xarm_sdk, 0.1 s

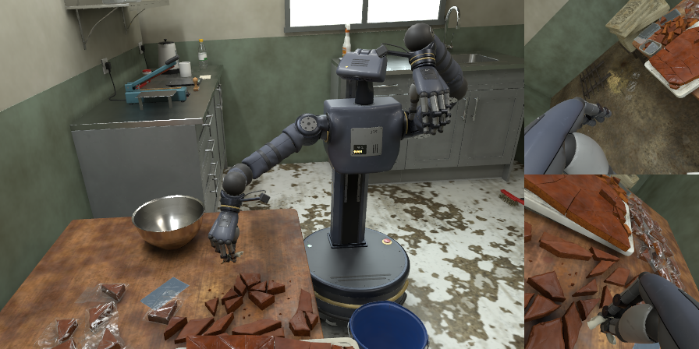R 604 -522 716, -2 -1 -100, 94 -33 -1, 0, tips 14 40 126, 25 47 125, 7 49 126, -10 43 56, -22 42 51. L 606 -5 1109, 0 0 -100, -100 0 0, 96, tips 15 12 123, 21 -106 124, 4 -106 125, -13 -107 122, -28 -104 102. Camera 1585 -420 1433, -91 0 -42, 2 100 -5
right.set_servo_cartesian([604.1, -522.2, 716.2, -179.3, 0.6, 70.6])
right.set_gripper_position(0)
right.move_thumb(14.4, 40.2, 125.8)
right.move_index(25.3, 46.8, 124.6)
right.move_middle(6.5, 49.0, 126.4)
right.move_ring(-10.0, 43.3, 55.6)
right.move_little(-21.8, 41.7, 50.9)
left.set_servo_cartesian([606.3, -4.9, 1109.1, 179.9, 0.0, -90.0])
left.set_gripper_position(850)
left.move_thumb(15.1, 12.0, 123.1)
left.move_index(21.1, -105.6, 124.2)
left.move_middle(4.0, -106.2, 125.3)
left.move_ring(-12.5, -106.9, 121.5)
left.move_little(-28.1, -104.4, 102.2)

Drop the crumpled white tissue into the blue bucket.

right.set_servo_cartesian([591.5, -469.1, 719.2, -178.2, 0.2, 77.2])
right.move_thumb(19.8, 80.9, 105.3)
right.move_index(17.4, 31.1, 116.3)
right.move_middle(3.6, 30.0, 114.5)
right.move_ring(-10.4, 42.9, 55.7)
right.move_little(-21.4, 41.6, 51.2)
left.set_servo_cartesian([606.1, -4.9, 1109.2, 180.0, 0.0, -90.0])
